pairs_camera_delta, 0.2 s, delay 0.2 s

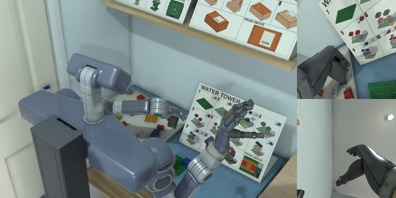R 314 62 1125, 91 -29 -30, -40 -83 -39, 96, tips 15 -12 123, 21 106 124, 4 106 125, -13 107 122, -28 104 102. L 119 128 1771, 5 76 65, -49 58 -65, 0, tips 21 -44 80, 17 -48 124, 6 -44 74, -10 -40 66, -22 -39 59. Base. Camera 1229, 1 -82 -58

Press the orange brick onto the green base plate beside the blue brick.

R: position x=+0 y=+0 z=+0 thumb thumb_x=+0 thumb_y=+0 thumb_z=+0 index index_x=+0 index_y=+0 index_z=+0 ring ring_x=+0 ring_y=+0 ring_z=+0 | L: position x=-35 y=-56 z=+72 rotation rx=+3.1 ry=-3.7 rz=-4.4 thumb thumb_x=+0 thumb_y=+0 thumb_z=+0 index index_x=+0 index_y=-1 index_z=+0 middle middle_x=+0 middle_y=+0 middle_z=+0 ring ring_x=+0 ring_y=+0 ring_z=+0 little little_x=+0 little_y=+0 little_z=+0 | base forward=+0 left=+0 turn_left=+0.0
